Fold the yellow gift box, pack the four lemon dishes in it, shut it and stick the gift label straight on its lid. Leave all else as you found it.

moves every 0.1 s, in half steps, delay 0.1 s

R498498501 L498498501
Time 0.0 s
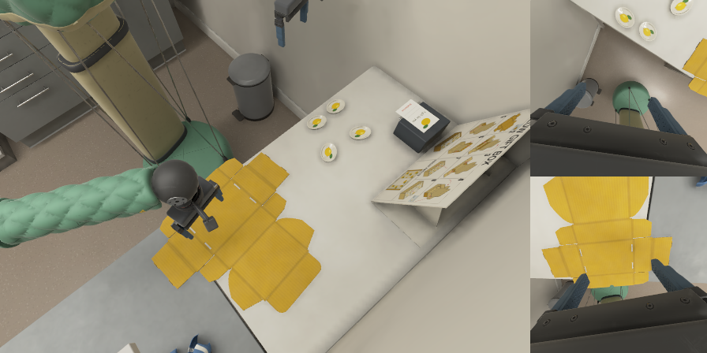C564 R441688313500600500442500419110e315631297 L502672455500600500442500418110e477644576

B501497500
B504488500
B508475500
B512464500
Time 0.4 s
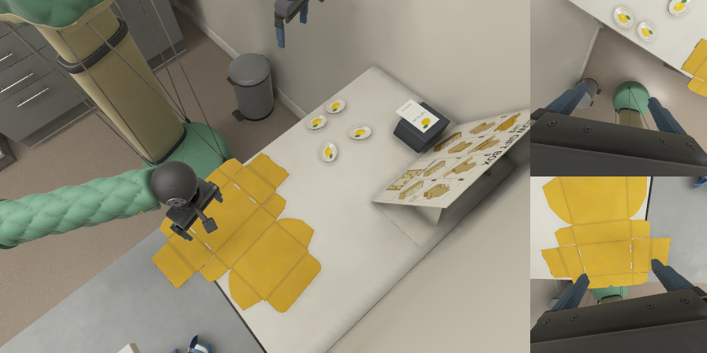C564 R440687311500600500442500418110e315631295 L501672453500600500442499418110e477644574

B515455500
B517450499
B518448499
B518448499
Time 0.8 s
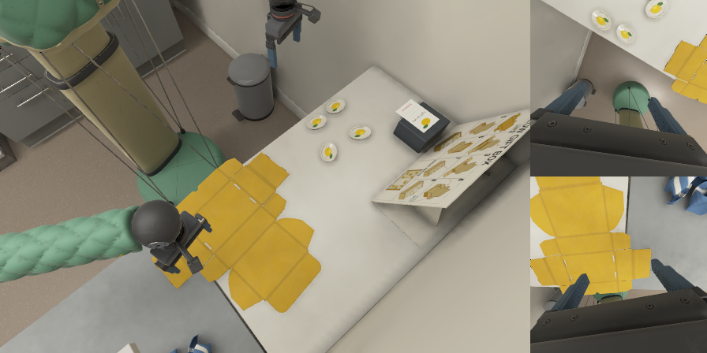C564 R434689290500600501442500419110e309631277 L495672431500600500442500419110e472645555

B516451500
B513459499
B510468499
B507480499
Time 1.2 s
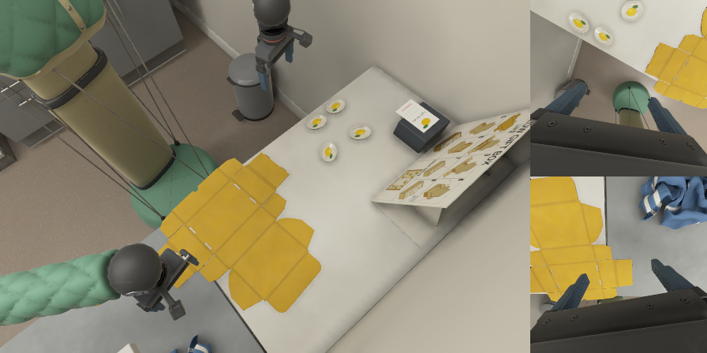C564 R428688271500600501442500419110e303631257 L489672412500600500442500419110e465644536

hold
hold
hold
hold
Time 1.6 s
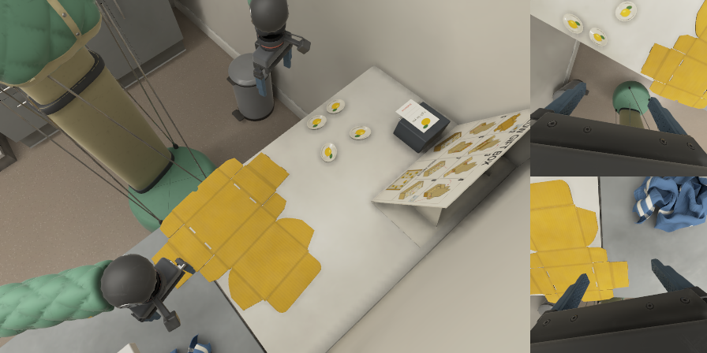C564 R427688268500600500442500419110e301631252 L488672409500600500442500419110e464644531

hold
hold
L495496496
hold
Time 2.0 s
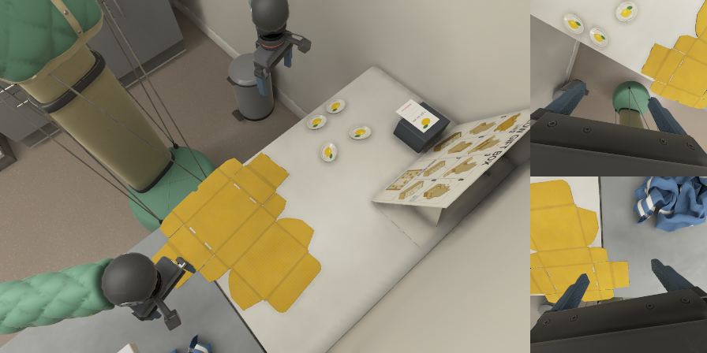C564 R427688268500600500442500419110e301631252 L488672409500600500442500419110e464644530

hold
hold
R520510509500484500500 L493516465493502493495e521498473
R541526513500468500500 L486534424489502486490e523514449
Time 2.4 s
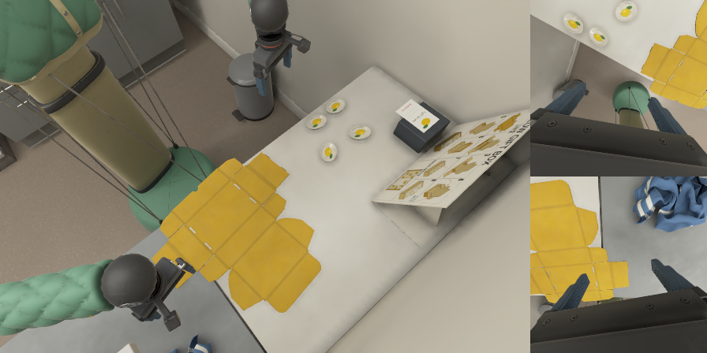C564 R427688268500600500443500418110e301631252 L488672409500600500442500419110e464644530

R552534515500462500500 L486542403487504482500
R552532513500462500500 L483542400485504483495
R549530515500462500500 L481542404484504482500
R547528516499462498500 L479542405484504482495
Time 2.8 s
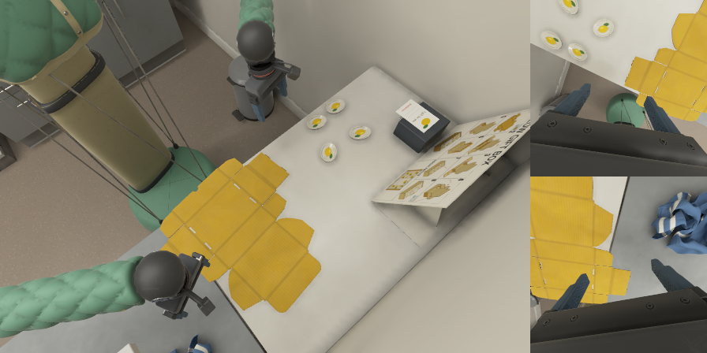C564 R438696271499600500467500406110e311634254 L485681389512599490440499420095e466650519

R548528517499462498500 L480540407484504482500
R548530517499462498500 L481540408484502482495
R551530518500462500500 L481542404484504482500
R550532516500464500500 L484542404484504482495
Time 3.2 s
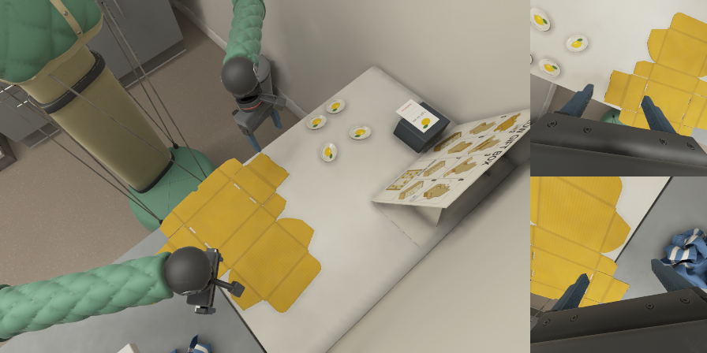C564 R449702274500600500494500400110e322636256 L481691369524595480438499422085e462660506

R551532514500462500500 L484542404484504482500
R549530515499462498500 L483540407484504482495e481534430
R550530516499462498500 L482542405484504482500e480532428
R548532517499462498500 L483542407484502482495e475532429
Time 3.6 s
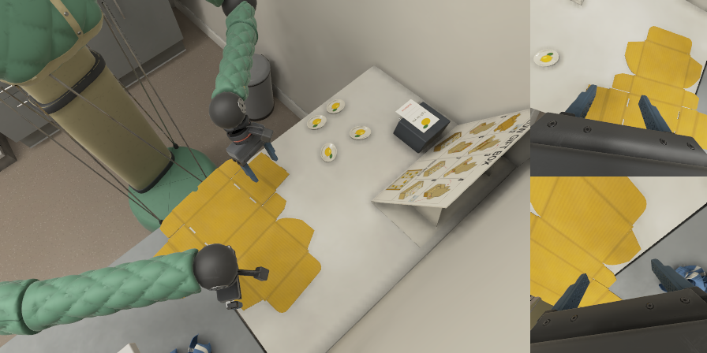C564 R459710277500600500522500402110e334638259 L478700349535588469435499424075e457668492

R550530516500462500500 L482542405485504483500e471530426
R547534516500462500500 L483542407485504483500e471528426
R547534516499462498500 L484544409484504482500e470526427
R545536517499464498500 L485548411484504482500e469524430
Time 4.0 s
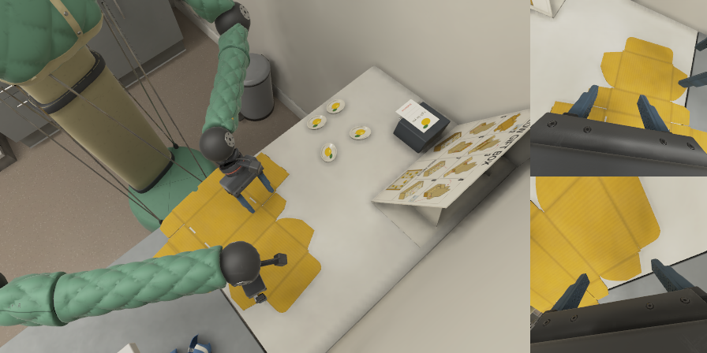C564 R471719281500600500551500414110e348639264 L475711326546578458433500426070e450676475

R543536516500464500500 L488554416486502485500e468522428
R543542516500464500500 L491564424490502487500e468520428
R545544517499472498500 L495570438e472514435
R548548517499484498500 L499570452e478508441
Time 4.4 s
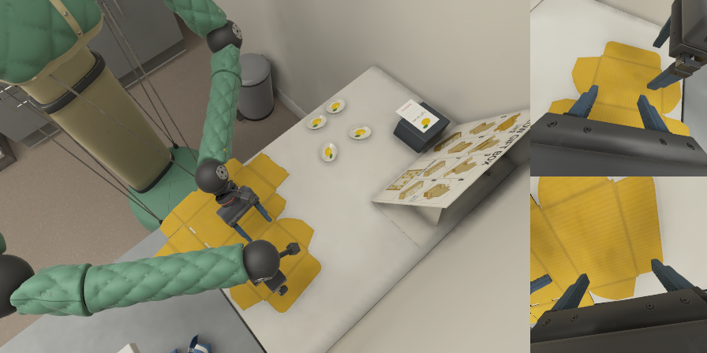C564 R481728283500600500571500429110e359640270 L473724309552571452432500427070e443680462

R544546518499492498500 L502562466e484506451
R535538516 L503548477e490504464
R518520510 L501524490
R506504506 L500506500
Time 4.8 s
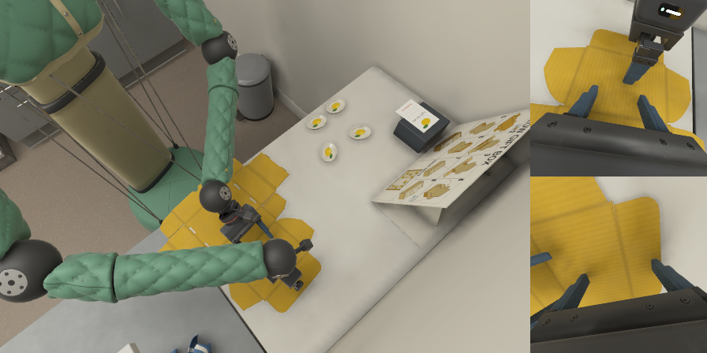C564 R488737286500600500573500432110e367643277 L473735303552571452432500427070e440682456

hold
hold
hold
R498496501
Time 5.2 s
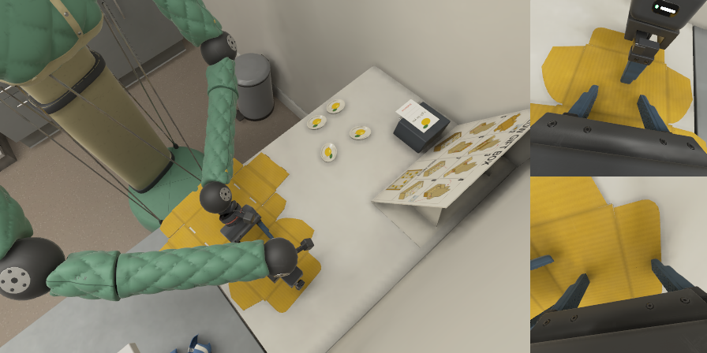C564 R488737286501600500573500432110e367643277 L473735303552571452432500427070e440682456

L501496502
hold
L499494503
hold
hold
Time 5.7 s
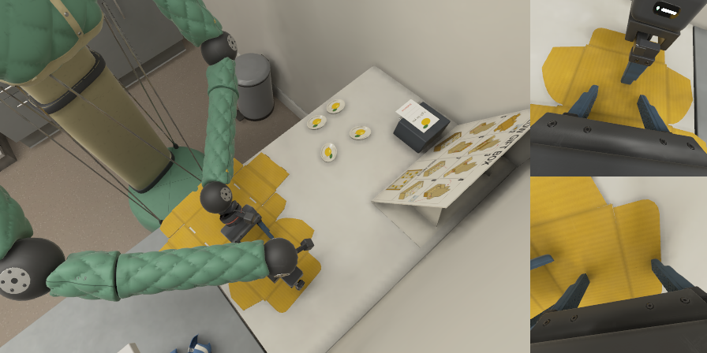C564 R488737286501600500573500432110e367643277 L473734303552571452432500427070e440682456

hold
R499508503 L499506503
R499518503501500502500 L499514503
R499522503 L499516503497500499500
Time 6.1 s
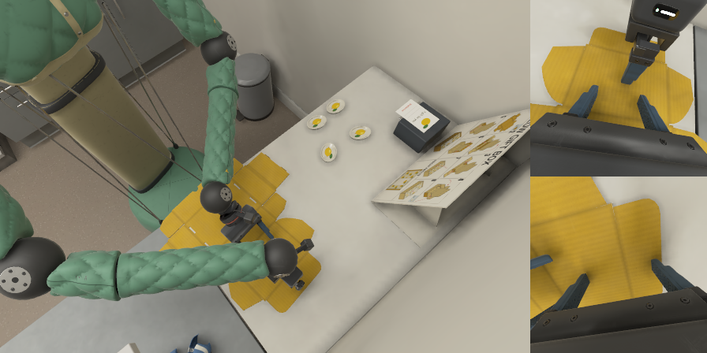C564 R488739286500600500573500432110e368643278 L473736304552571452432500427070e439682456

R501518502 L500516500
R499518503 L498518501
L501522502
R509518504498504501500 L514522503501504502500
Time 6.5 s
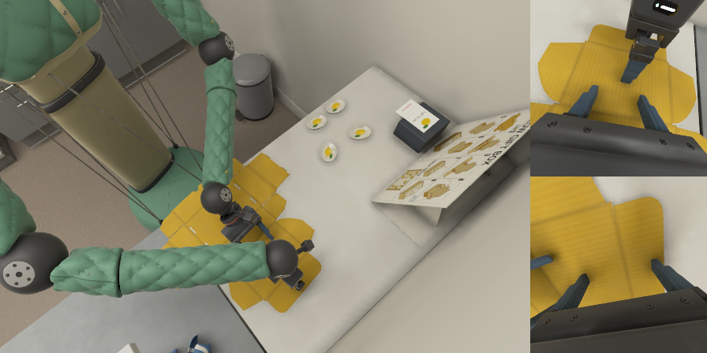C564 R488739286500600500573500432109e369643279 L473737303553569451432500427070e438682455

R519518505500506500500 L526522508502506503500
R528518504500508500500 L534522510502508503500
R532518506500508500500 L534522510502508503500
R535518507500508500500 L534522510502506503500
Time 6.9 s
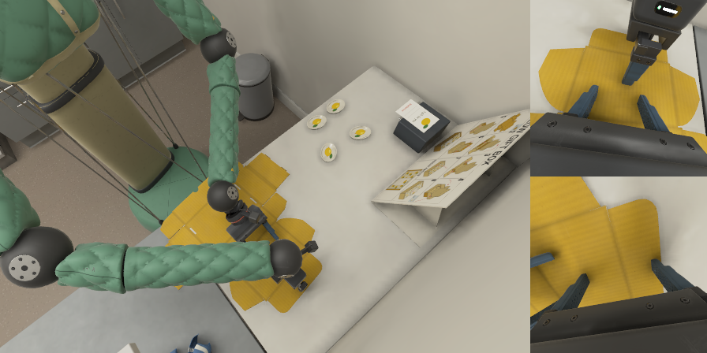C564 R492739286499600499570500429110e374643282 L478737304550569447428500431070e443680457

R533518508502510499500 L532524511504506502500e529484501
R531518509502510499500 L531524512504508502500
R529518508502508499500 L529524513505508504500
R522518510 L518524510
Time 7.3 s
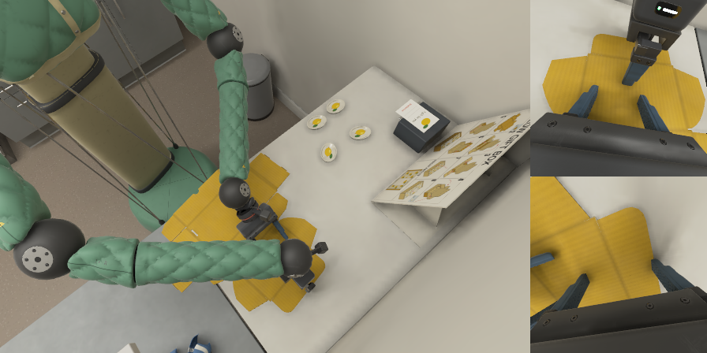C564 R497739286499600499566500425110e379642286 L485737305547569445424500435070e448677458

R511516510
R506500510
R507486507
R515480498503500501500 L498522508
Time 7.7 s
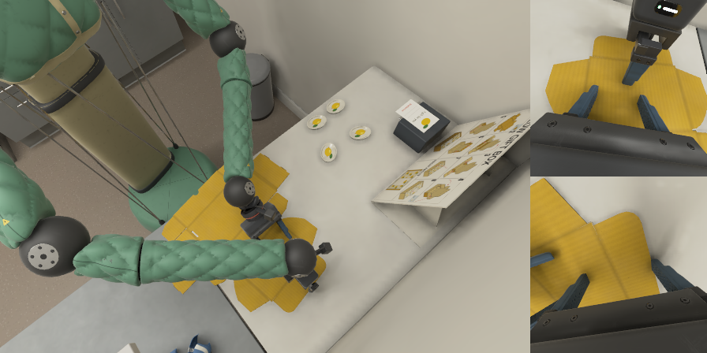C564 R499739286499600500566500425110e380642287 L486737305547569445424500435070e449677459

R517480482504502502500
R519486477504500502500
R516490476504500502500
R510492485504500502500
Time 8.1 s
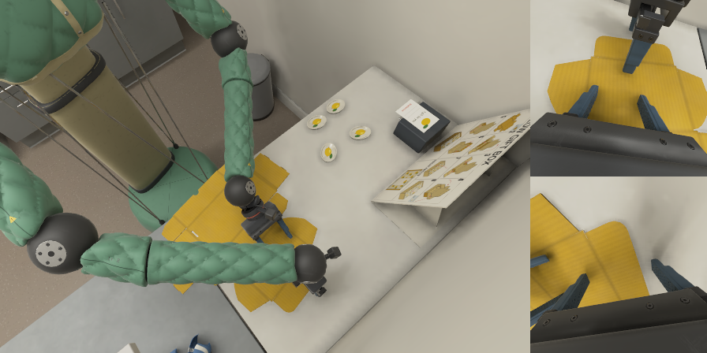C564 R503737282497600502565504424110e385640289 L486737305547569445424500435070e449677459

hold
R499498498
hold
hold
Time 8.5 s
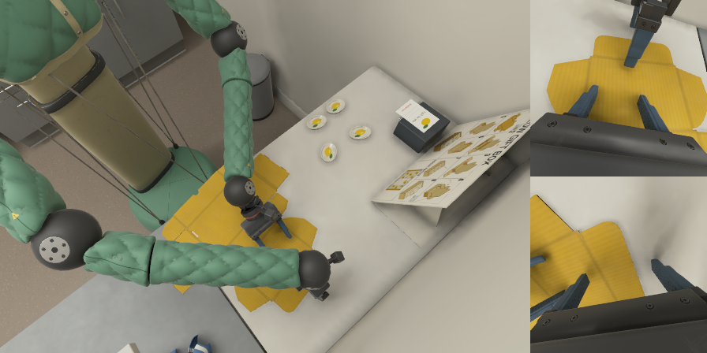C564 R504736281496600504565505424110e386639289 L486737305547569445424500435070e449677459

hold
hold
R497496502e515492509
R496494500
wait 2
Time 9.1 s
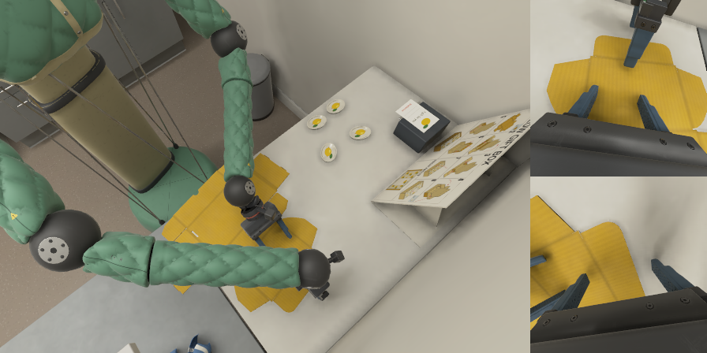C564 R504736281497600503565505424110e386638288 L486737305547569445424500435070e449677459

hold
R488498503499492498500 L499502505
R476496503499482498500 L493484504502498503500
R468496501500478500500 L481478495501492502500
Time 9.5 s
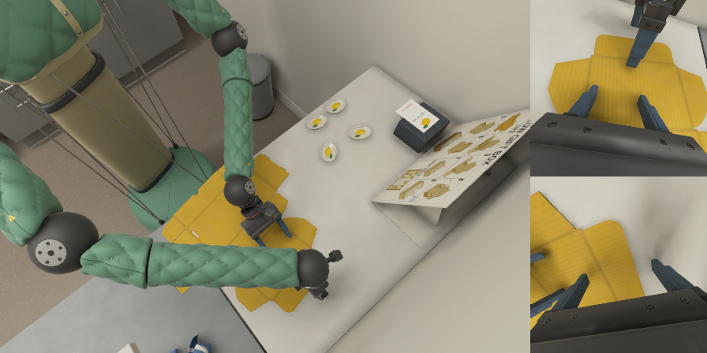C564 R502736281497600503570504428110e383639286 L486737306547570446424500435070e449677460

R470492504502480499500 L462480491501484502500
R479494504 L452490490500480500500
R489496502499496498500 L453496491500480500500e457518461
R498508501 L471526494500486500500e469512465
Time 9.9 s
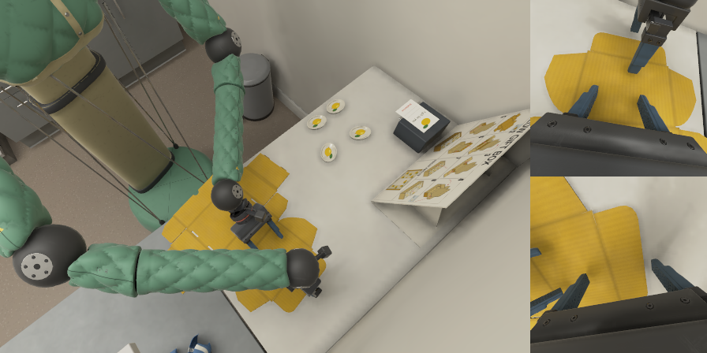C564 R498735281497600503576504435110e378639283 L478734303552570452433499426070e441681456

R499520503 L490554499
R500522504 L501546502
R498516504
R491510508
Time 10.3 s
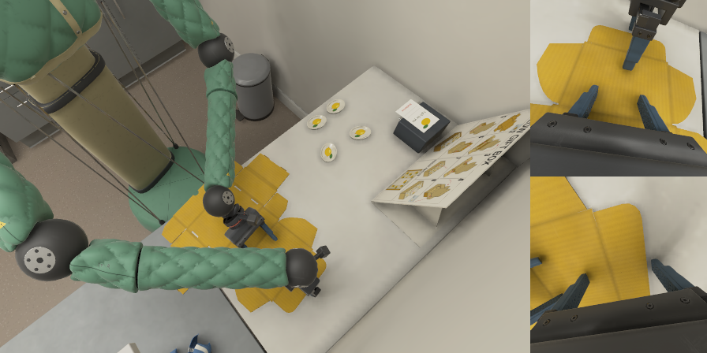C564 R497739282497600502576504435110e380640285 L476737303555569453435500424070e438682453

R487504513
R487498510
R491494508
R489488509
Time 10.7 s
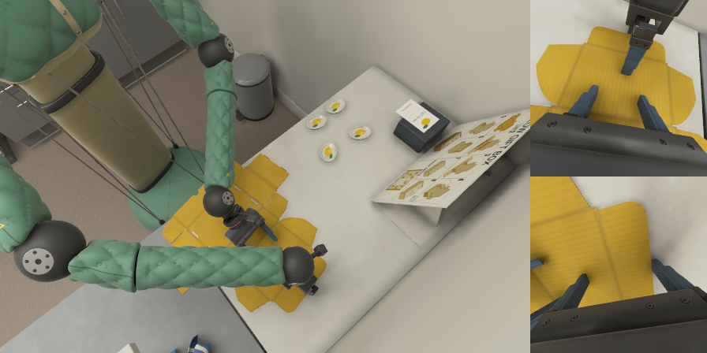C564 R496739283498600502576502435110e378641284 L477737302556568452435500424070e438682453

R489482509 L499538510
R488478512
R487474513
R484474517
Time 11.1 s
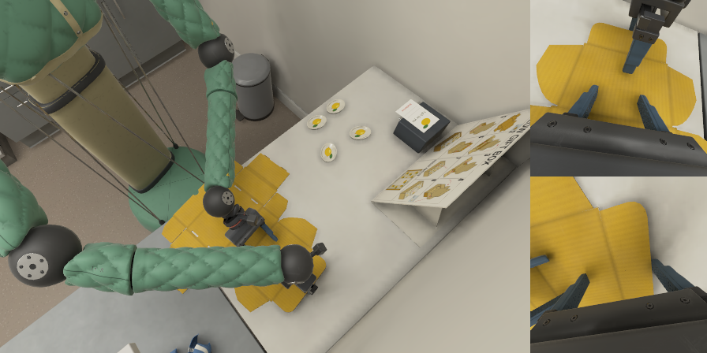C564 R495735283499600501576502435110e376641282 L476737302556568452435500424070e438682453

R483474518
R478474521
R473476526e491496489
R466482533
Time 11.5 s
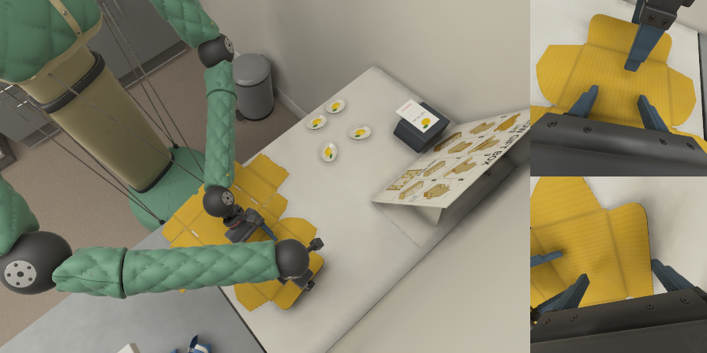C564 R493730285499600501576501435110e373640279 L476737302556568452435500424070e438682453

R463490535
R461500536
R463508535507498507475
R470516528
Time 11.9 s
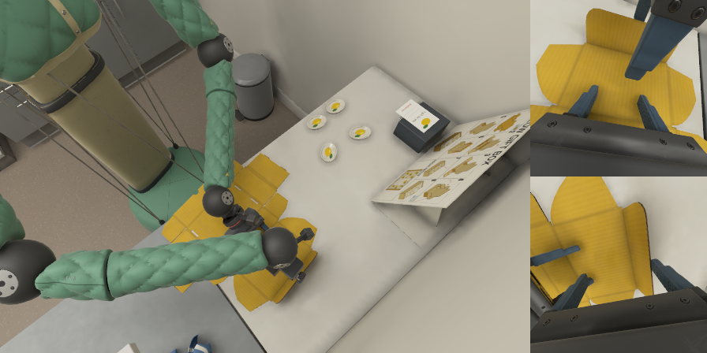C564 R488725290501600499576499434110e367639274 L476737302556568452435500424070e438682453

R479520520508498509460
R483528515509498511464
R487526510508500509500
R487498501507508507500
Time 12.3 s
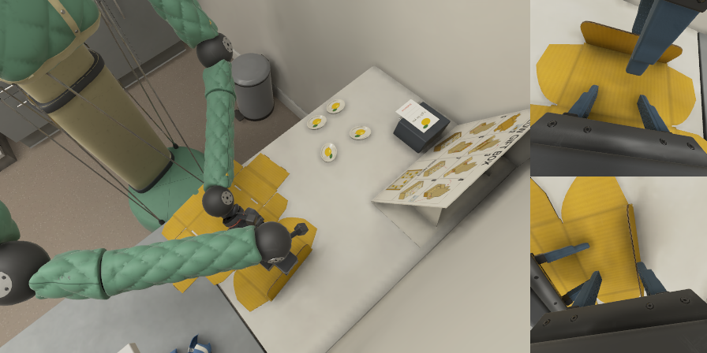C564 R485725292500600500576500434063e364640274 L476737302556568452435500424070e438682453

R483470492506516506500
R474464476505526504500
R464476468502534503503
R456494463501540502500
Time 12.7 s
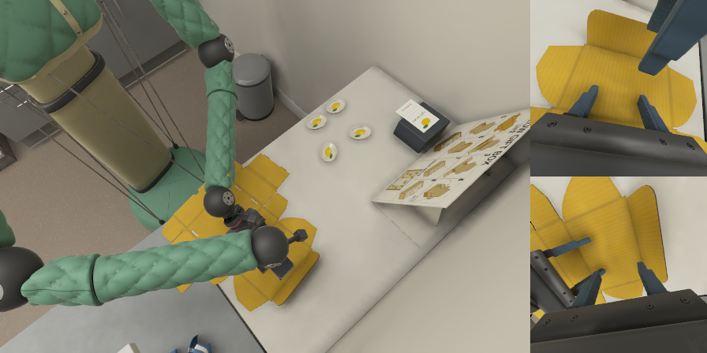C564 R480721288498600502563503422064e359640270 L477737302556568452435500424070e438682453

R461496463500540500506e467502485 L499534510
R462502460498540501500 L501512509
R465504463498538501503 L502490508505500509497
R463504462498538501500 L510484505510500513500
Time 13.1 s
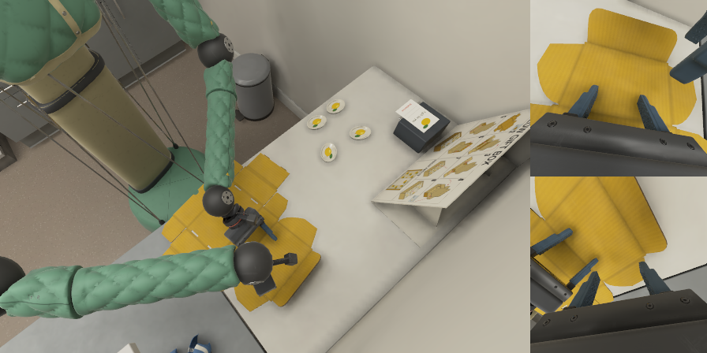C564 R473721281498600503541503409073e352640267 L476737303555569453435500424070e438682454

R462498465499538498503 L514486503513500518500
R458498465499540498500 L513492506517502520500e535474469
R458502465498538501500 L511496507518502522500e535474465
R460502461498540501500 L516494504518500522500e532474460
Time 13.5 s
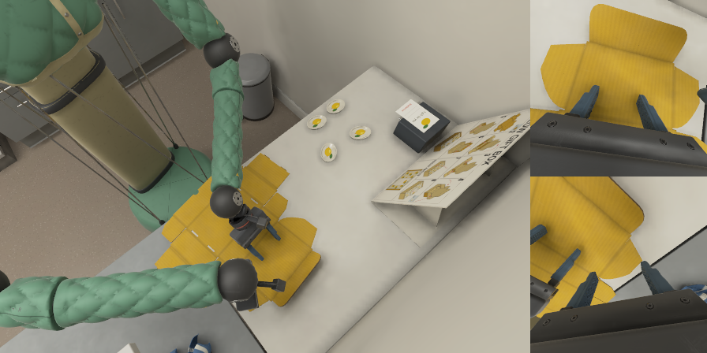C564 R465722272499600502514502401076e342642264 L479736303546580461435500424067e443680451

R462504465498538501506 L515500502518500522496
R463504462497538499500 L520500502518500522500
R465504463499538498500 L518500503517500520500
R462506465500538500500 L516500504517500520500
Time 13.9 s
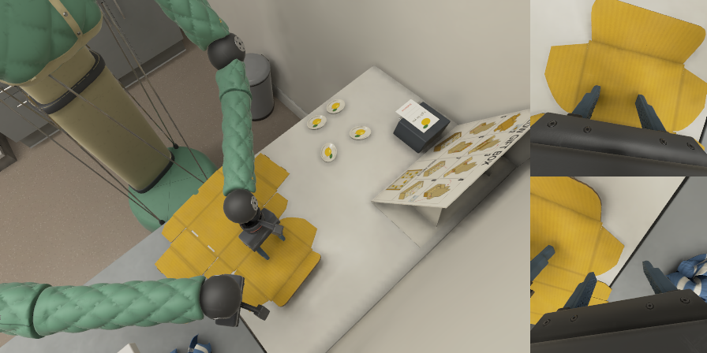C564 R457723264500600501486501401082e334643263 L483736303532590472435500424063e448675445

R461504463498540501505 L515498505517500520497
R462506465497540499500 L516496504518500522500
R466512467497538499503e485506502 L515500505518500522500
R474526473500538500500e496512509 L516500504517500520500
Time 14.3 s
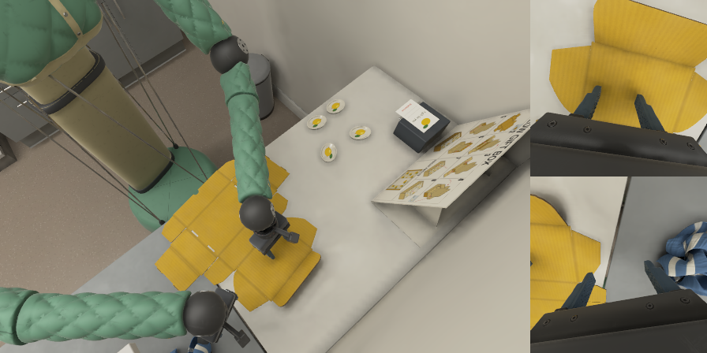C564 R449725255500600500455500411090e324644262 L487736304516598485435499424060e452671436

R484542486500538500500e509522518 L516500504517500520496
R493554497498530501500e518528526 L518498503519500519500
R498550501497520499500e525524525 L516498504516500518500
R499534503499510498500 L511496503510500513500
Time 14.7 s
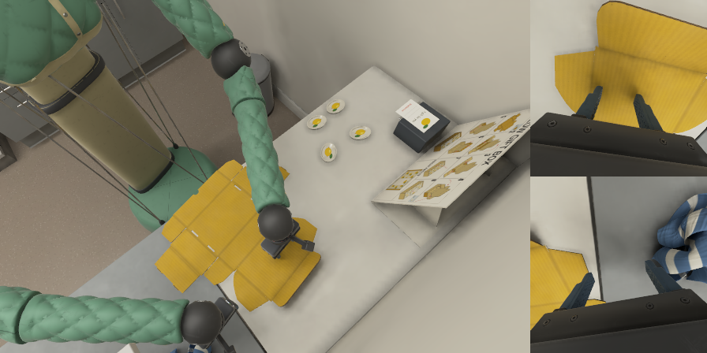C564 R447735252500600500437500423090e324648265 L490736304502600497435500424056e455666427

L503498505
hold
hold
hold
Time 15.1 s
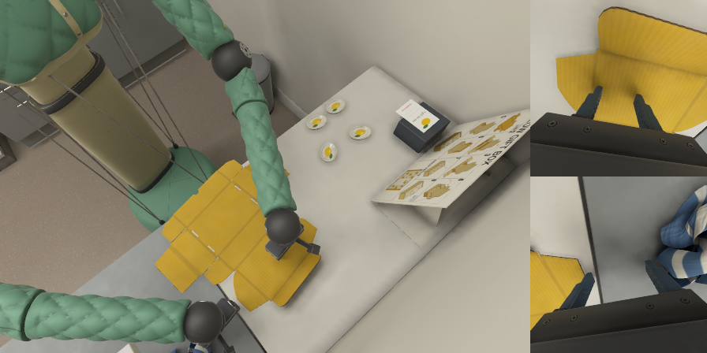C564 R447737252501600500435501424090e324649266 L491736304500600499435499424056e455665426

hold
R502498503
hold
R502496503
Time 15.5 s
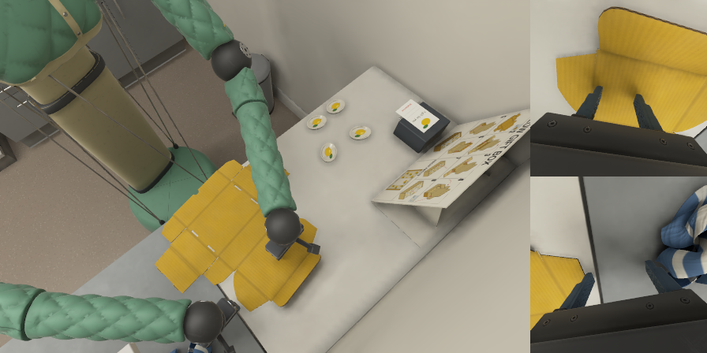C564 R447737252501600500435501424090e324649266 L491737304500600499435500424056e455665426

hold
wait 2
R496504505498502501500 L499506503
R494512506499504503500 L498516504503500501500
R497514507 L498522504
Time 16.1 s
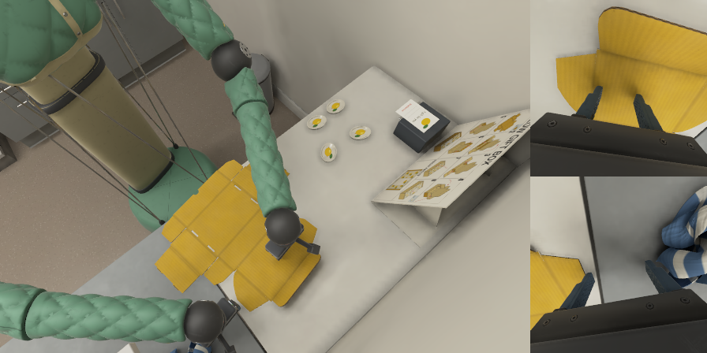C564 R447738253500600500435500424090e325649267 L491738304500600499435500424056e454665425

R501510506 L498520501
R507506512 L499518503
R513502518
R513498513 L499518503500500500500
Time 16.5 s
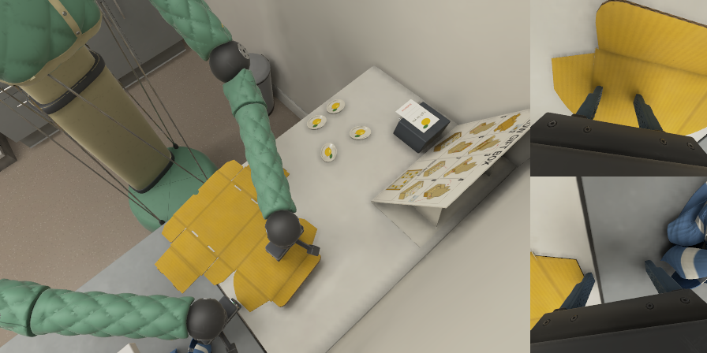C564 R447740255500600500434500425090e327650268 L491739304500600500435500424056e454665424

R508494509
R508490509
R508482509
R508476509
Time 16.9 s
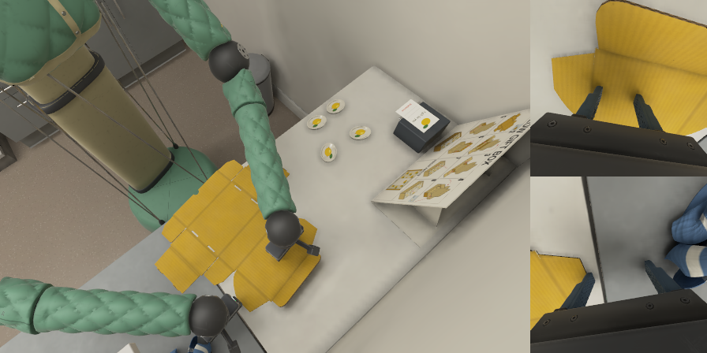C564 R448740255499600499434499425089e327650268 L491739304500600500435500424056e454665424

R510472513
R511472514
R515470517
R517470520
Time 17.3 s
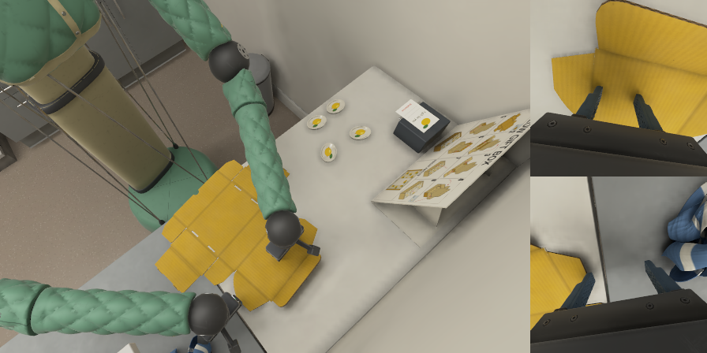C564 R449735256499600499434498425088e327649267 L491739304500600500435500424056e454665424

R520472525
R527476533
R533480543
R538490547
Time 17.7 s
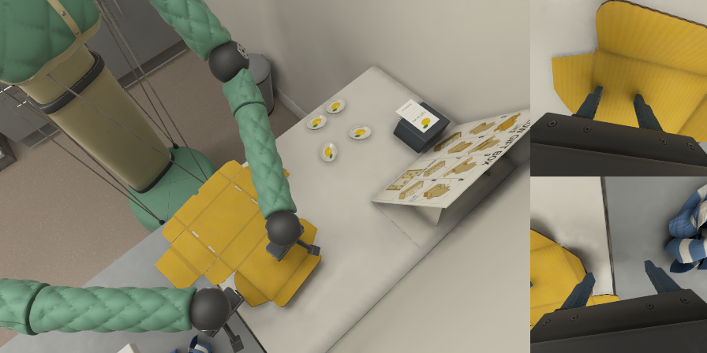C564 R452728260499600500434499424088e330649267 L491739304500600500435500424056e454665424

R537502545e543508516
R533502539
R529504536
R525514534
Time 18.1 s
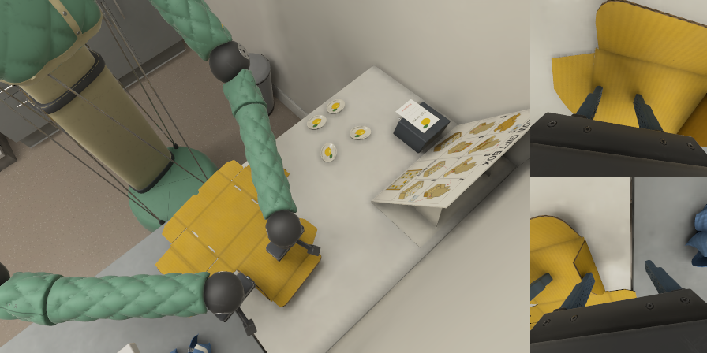C564 R459729267499600500434500425090e335650269 L491739304500600500435500424056e454665424

R522522529
R519530524
R513534518
R507534512
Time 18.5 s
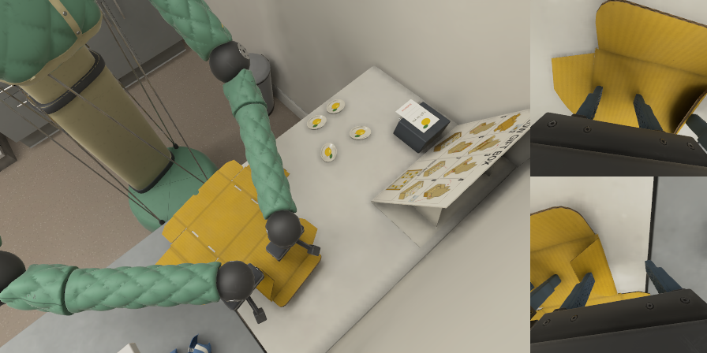C564 R464733273499600500434500425090e340653273 L491739304500600500435500424056e454665424

R501528506 L498512504500500500508
R499520503 L504490510498500501500
R499522503 L510466520497502502515
R498522501 L530462538495502503500
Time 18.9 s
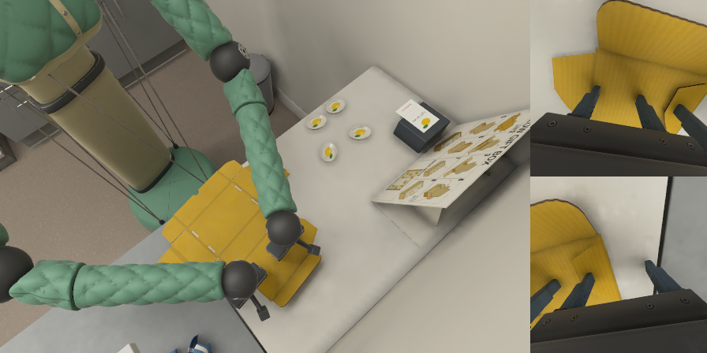C564 R465738274500600501434501425089e341654276 L491739305499600500435500424064e454665424

L545480555495500503508e528494542
R497520502 L551504560
L548512555497500502500
L527516533
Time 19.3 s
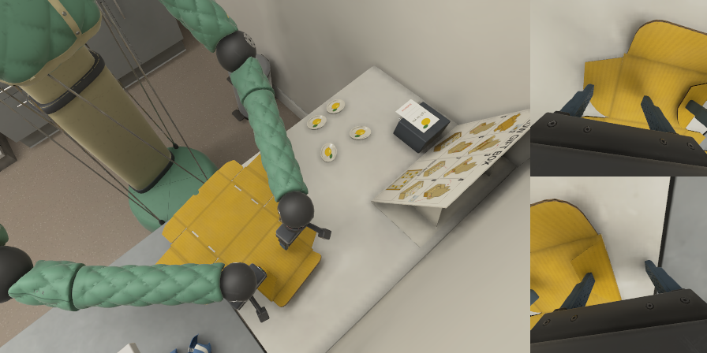C564 R465738274502600503435503424089e341655276 L499735314498600497435496424084e459665435

L508518514
L498516501
L496514498
L489506490
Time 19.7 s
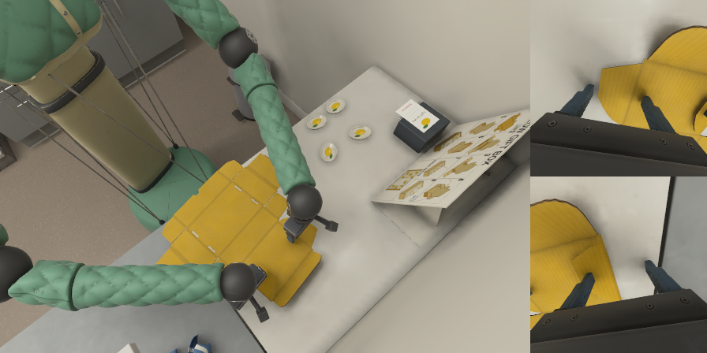C564 R465738274502600503435503424089e341655276 L503739318497600496435495425084e459666437

L483502484
L484498486
L490494492
L491488494
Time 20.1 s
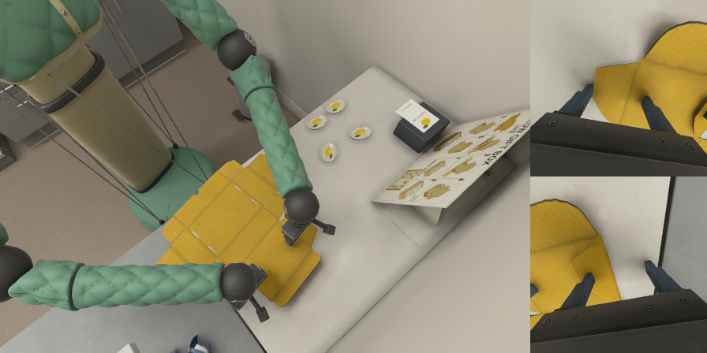C564 R465738274502600503435503424089e341655276 L501739316498600497435497424086e459666435

L491484494
L490478492
L489474490
L487472487
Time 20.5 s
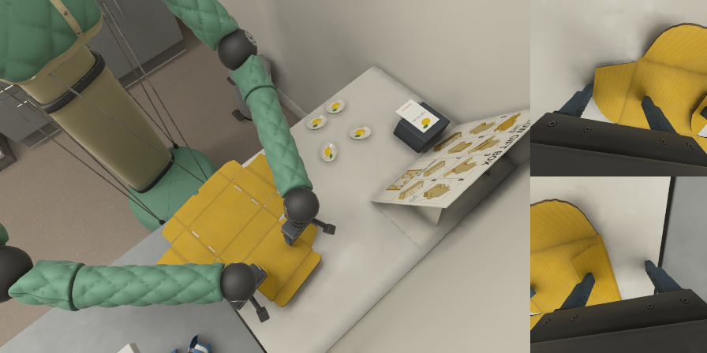C564 R465738274502600503435503424089e341655276 L501736316498600497435497424086e459665436

L483472484
L480472479
L478474476496500505489
L473478472494500506500
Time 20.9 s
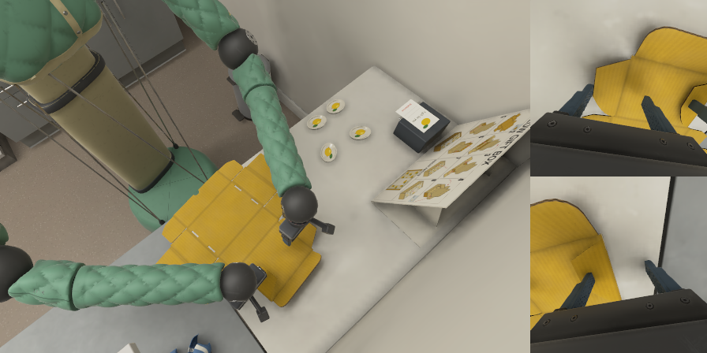C564 R465738274502600503435503424089e341655276 L500731315498600498435497424086e460665435

L469482468491502508480
L464492464483502515500
L464506464476502522493
L467516466472500524500
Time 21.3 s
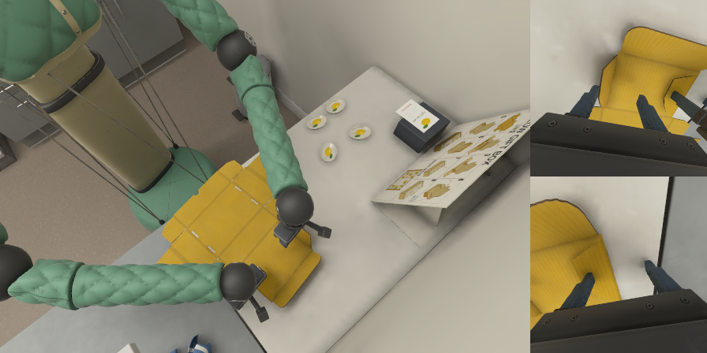C564 R465738274502600502435503424089e341655276 L495724308493599493435490424061e458665432

L472526473474500523500e478518499
L478534479474500523500
L482538483476500522500
L481524481479500515500
